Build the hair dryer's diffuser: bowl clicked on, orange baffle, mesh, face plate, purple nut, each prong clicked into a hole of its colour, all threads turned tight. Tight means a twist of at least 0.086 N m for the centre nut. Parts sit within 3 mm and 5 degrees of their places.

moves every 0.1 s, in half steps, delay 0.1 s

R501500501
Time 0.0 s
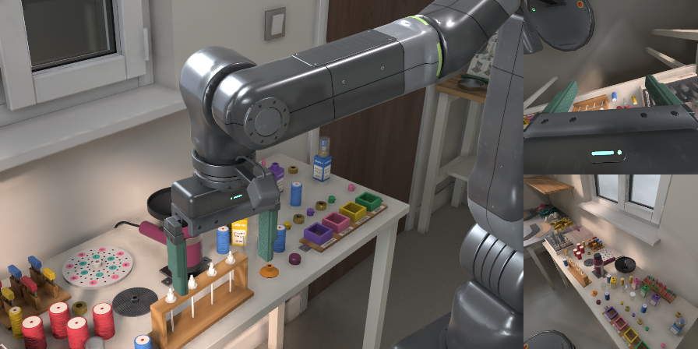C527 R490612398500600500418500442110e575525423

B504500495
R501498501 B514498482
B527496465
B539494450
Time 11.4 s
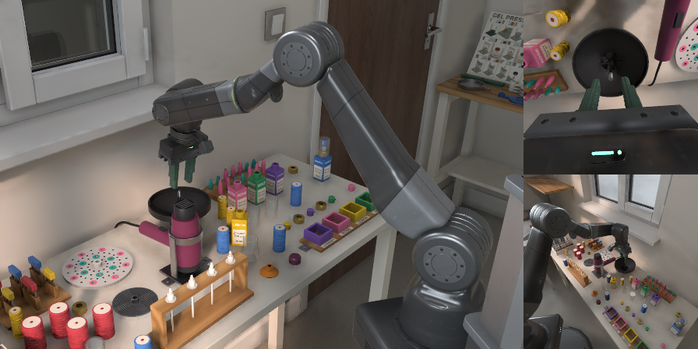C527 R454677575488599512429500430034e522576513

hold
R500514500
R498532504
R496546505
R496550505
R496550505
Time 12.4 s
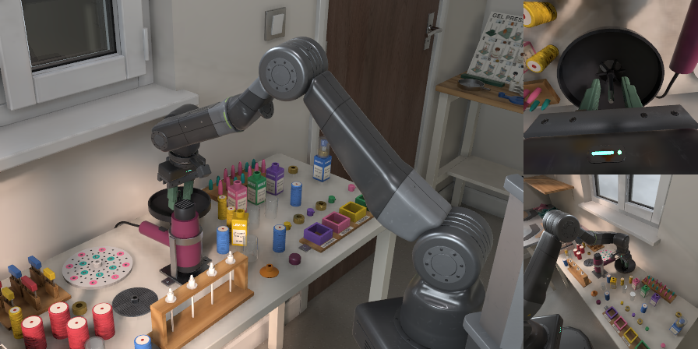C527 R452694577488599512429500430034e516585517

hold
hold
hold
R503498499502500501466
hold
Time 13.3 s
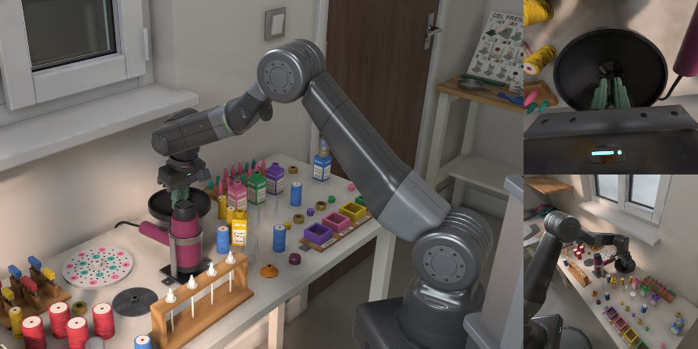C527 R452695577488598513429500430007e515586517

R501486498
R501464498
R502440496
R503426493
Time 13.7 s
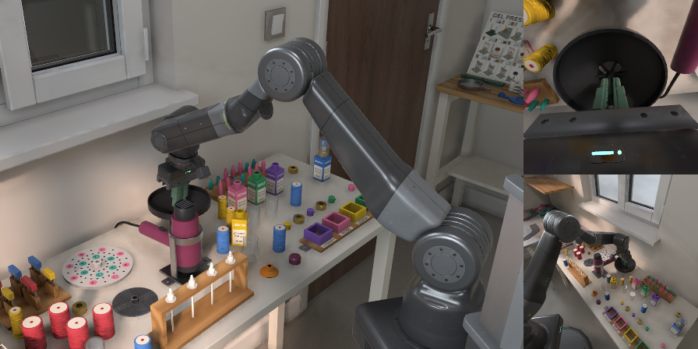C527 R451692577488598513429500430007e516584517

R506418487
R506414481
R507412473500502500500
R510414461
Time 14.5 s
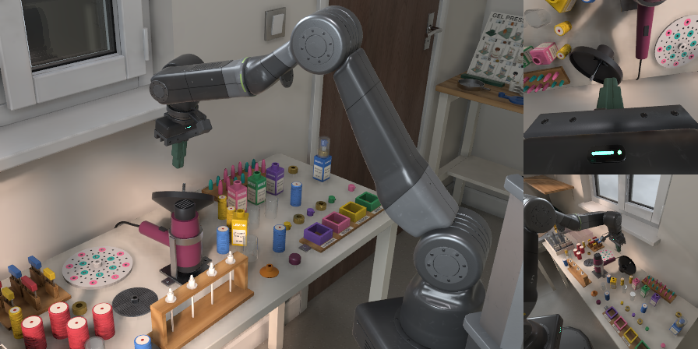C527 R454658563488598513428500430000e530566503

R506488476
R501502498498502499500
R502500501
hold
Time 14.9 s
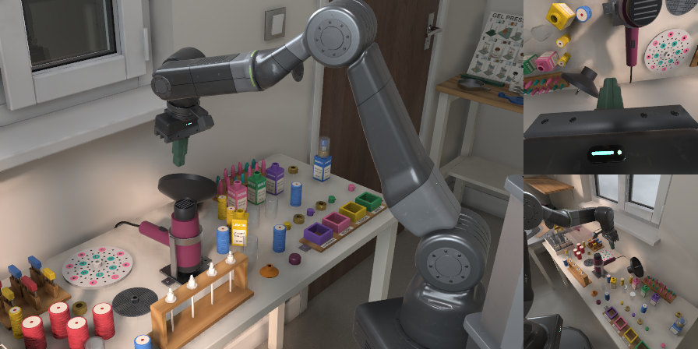C527 R456654555488598513428500431000e534563498

R504498502499500502534
R505502509492498508500
R508506517484494513500
R511510524477492518500
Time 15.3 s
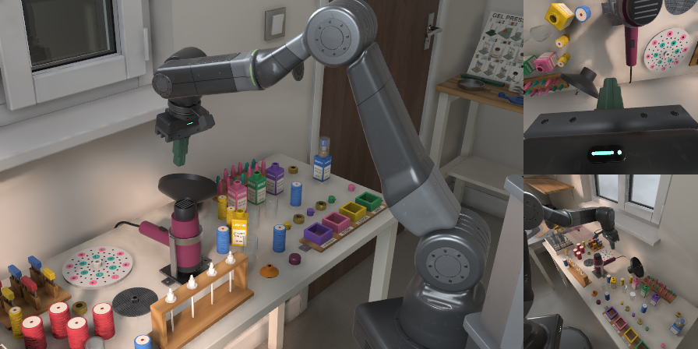C527 R456654556486598510428497431000e534563499

R513512530473492521500
R516510533472492525500
R515510535472492525500
R517510536472492525500
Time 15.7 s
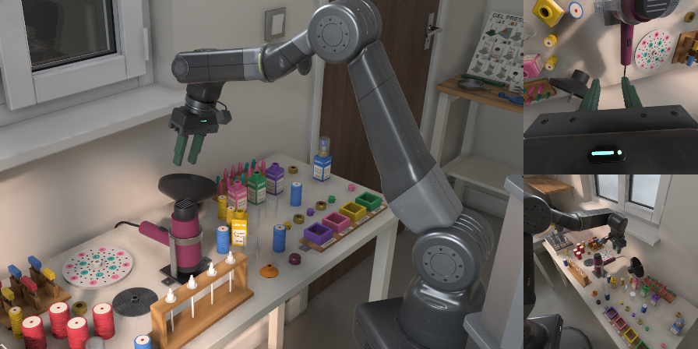C527 R458657563471595491435473429034e537564508

R518512538472492525500
R519512541472492525500
R519512541472490525500
R517512542472490525500
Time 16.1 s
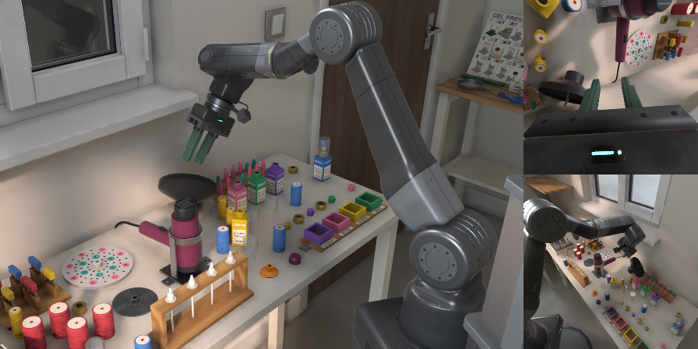C527 R462660571455584469446447434034e539569522

R517512542470492524500
R517514542471492522500
R516516544473492523500
R511520546478492521500
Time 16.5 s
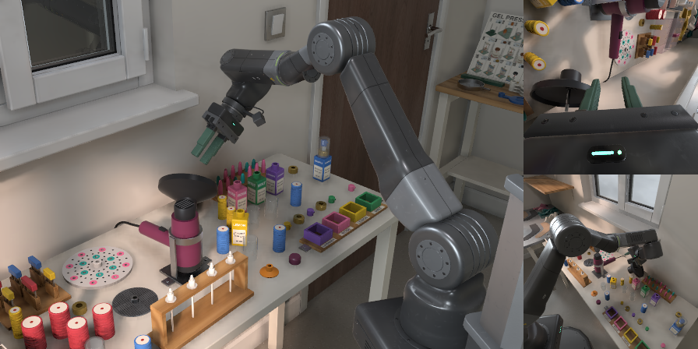C527 R465663581445566449462426445034e540580538

R507526549482494516500
R500534550489496510500
R492544555497500503500
R482554558508504492500
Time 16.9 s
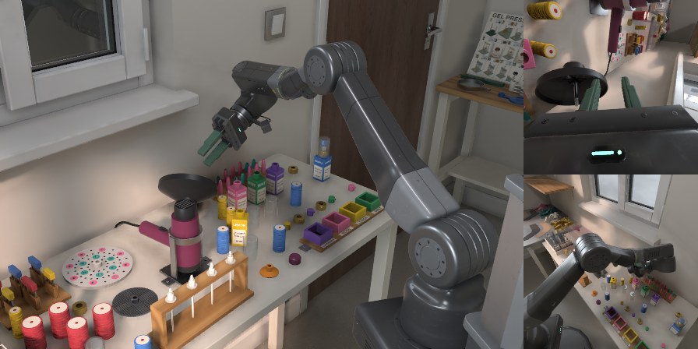C527 R466669592440551438474415454034e539596552

R476560557517506486500
R474554545523508482500
R479540533523508482500
R491518516516504489500
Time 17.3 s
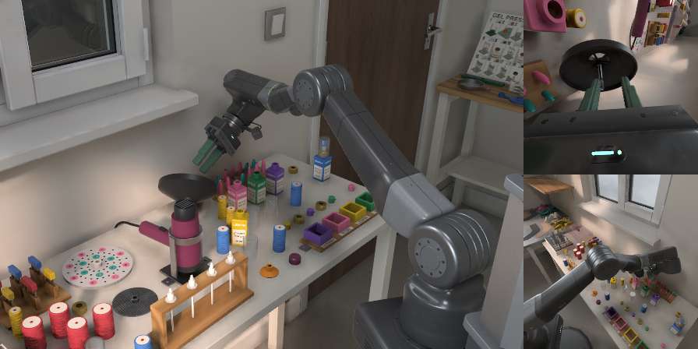C527 R461681604443562446465422447034e534610557

R498504506
hold
hold
R494510489
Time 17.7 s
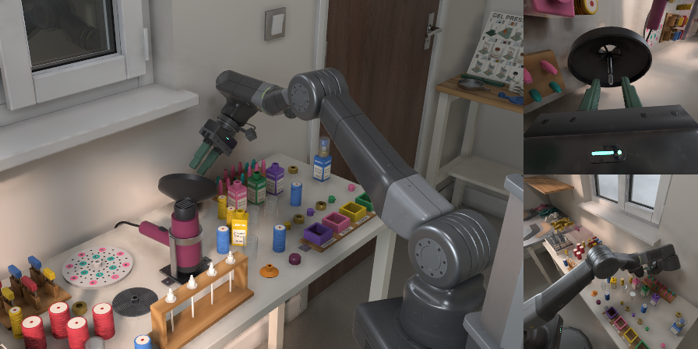C527 R460684606446568451461428443034e532611556

R484522482
R477530477
R477528477
R481524479
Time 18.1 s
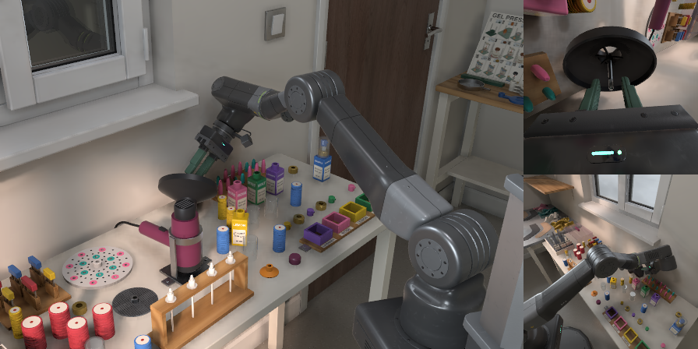C527 R456688603446568451461428443034e530612555

R487518484
R495508491
R499500497502502501500
hold
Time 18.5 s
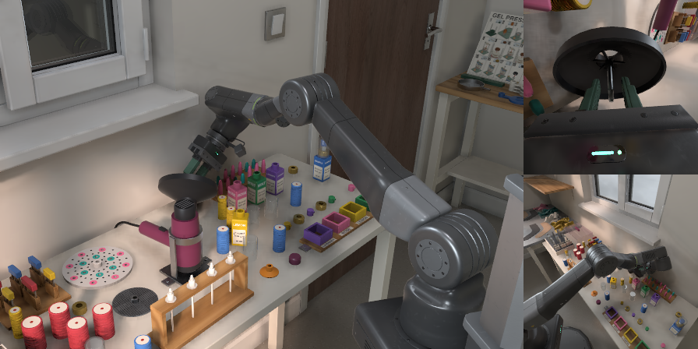C527 R453693600446568451460428443034e528613554

R503498499500500500500
hold
R503498499
hold
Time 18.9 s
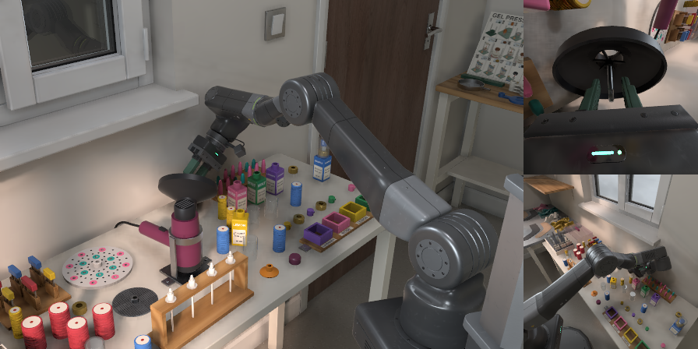C527 R453693600445568452460428443034e528613554

hold
hold
R503496499
hold
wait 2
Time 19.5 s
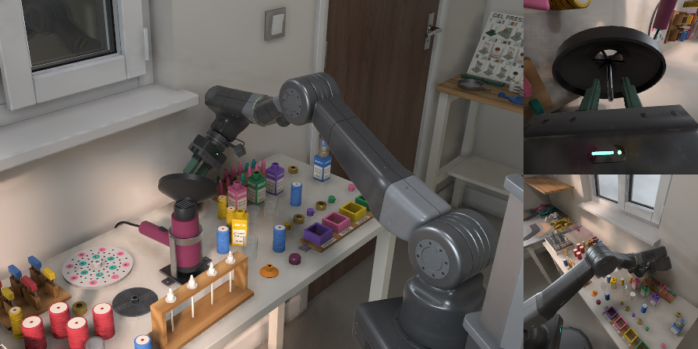C527 R453693600445568452460428443034e528613554

R503498499500500500466
hold
hold
hold
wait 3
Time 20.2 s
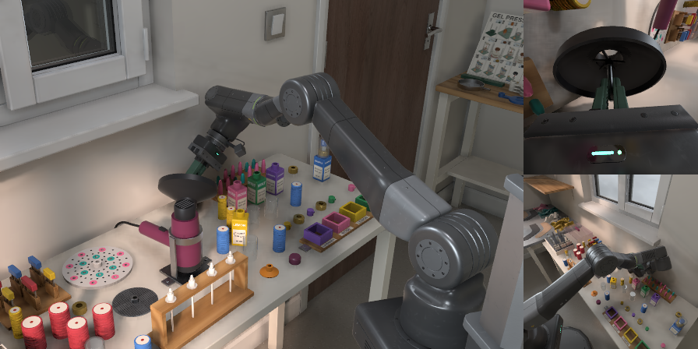C527 R453693600445568452460428443007e528613554

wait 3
R503490497
R506480496
R508474492
R509472493
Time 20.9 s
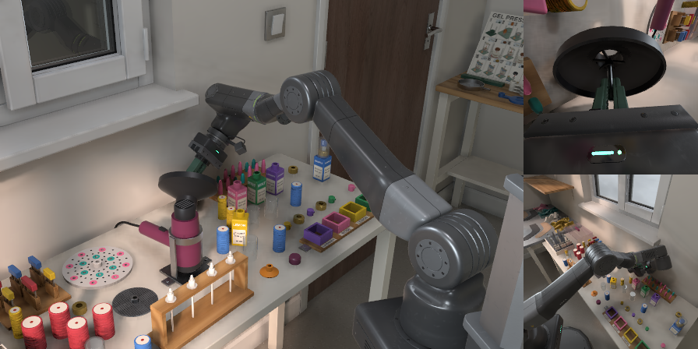C527 R453690600445569452460428443007e528611554

R507476494
hold
hold
hold
R508480501516502498500
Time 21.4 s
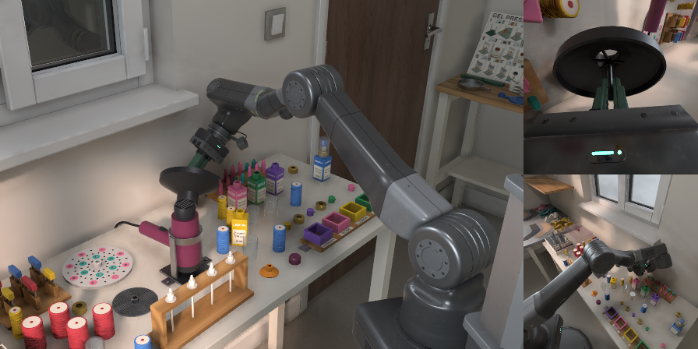C527 R454687599445569452460428443007e529608553

R514466504531502498500
R513462499540502498500
R508468497539502495500
R511446494539502495500
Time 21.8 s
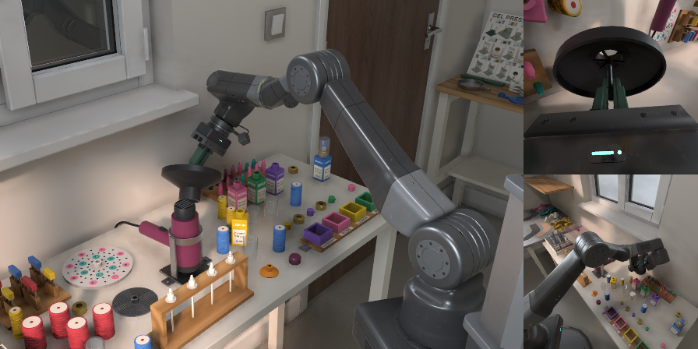C527 R456682600446577466458441431007e531596546

R520420493538504497500
R523400486534504497500
R520396478529502497500
R515400461525500498500
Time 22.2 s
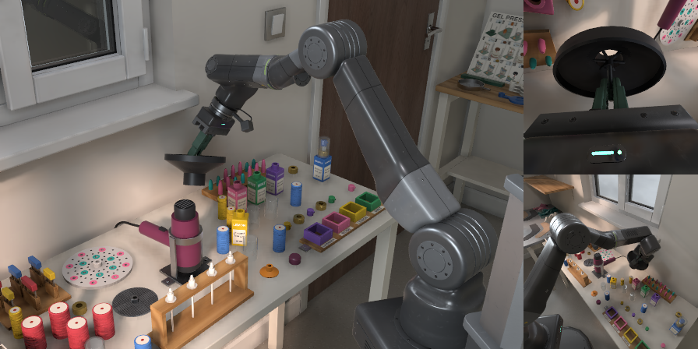C527 R459667598447585491455463419007e536578532

R511408444519502497500
R507424427514502497500
R504444415513500499500
R502460405511500500500
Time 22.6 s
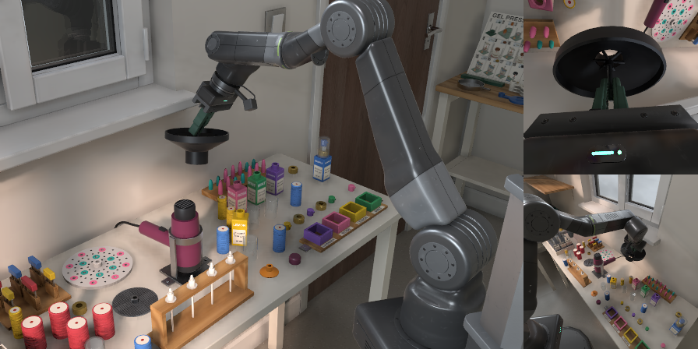C527 R461647587449586504454477414007e544563515

R500472400511500500500
R498482397512500498500
R497488394512500498500
R497492394512502498500
